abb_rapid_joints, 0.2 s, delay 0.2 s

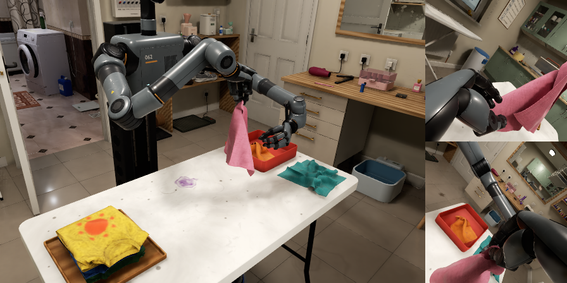R joints 54 32 -26 106 88 -86 -30, 531 26 372, 8 17 -98, -12 98 16, 0, tips 18 44 121, 24 56 124, 6 54 123, -14 43 57. L joints 44 48 -41 66 142 -68 -11, 591 123 209, -53 -80 -28, -83 55 0, 22, tips 17 -27 124, 25 -66 124, 6 -66 124, -13 -40 67. Torso joints 669. Base. Camera 1191 -862 735, -60 68 -43, 74 67 4
T_ROB_R: MoveAbsJ [54.4,31.5,-25.6,106.0,87.8,-86.4,-30.4], vmax, fine, tool0;
T_ROB_R: g_MoveTo 0.0;
T_ROB_R: Set_thumb [18.1,43.8,121.1];
T_ROB_R: Set_index [24.4,56.5,124.2];
T_ROB_R: Set_middle [5.6,54.3,123.0];
T_ROB_R: Set_ring [-13.6,43.0,56.7];
T_ROB_L: MoveAbsJ [43.7,48.3,-41.4,65.7,142.5,-67.8,-10.8], vmax, fine, tool0;
T_ROB_L: g_MoveTo 22.1;
T_ROB_L: Set_thumb [16.8,-27.4,123.6];
T_ROB_L: Set_index [25.2,-65.9,124.3];
T_ROB_L: Set_middle [5.6,-66.1,124.4];
T_ROB_L: Set_ring [-13.1,-40.2,66.7];
Set_torso [668.6];
Set_base [0.0,0.0,0.0];

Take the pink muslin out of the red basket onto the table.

T_ROB_R: MoveAbsJ [54.5,31.5,-25.5,105.8,87.8,-86.5,-30.5], vmax, fine, tool0;
T_ROB_R: Set_thumb [19.1,55.5,115.8];
T_ROB_R: Set_index [23.4,47.3,120.9];
T_ROB_R: Set_middle [5.6,49.0,120.0];
T_ROB_R: Set_ring [-13.5,42.8,56.5];
T_ROB_L: MoveAbsJ [37.0,54.9,-37.6,81.7,139.7,-56.3,-3.7], vmax, fine, tool0;
T_ROB_L: Set_thumb [17.0,-27.8,123.9];
T_ROB_L: Set_index [25.3,-66.2,124.5];
T_ROB_L: Set_middle [5.6,-66.4,124.6];
T_ROB_L: Set_ring [-13.1,-40.2,66.8];
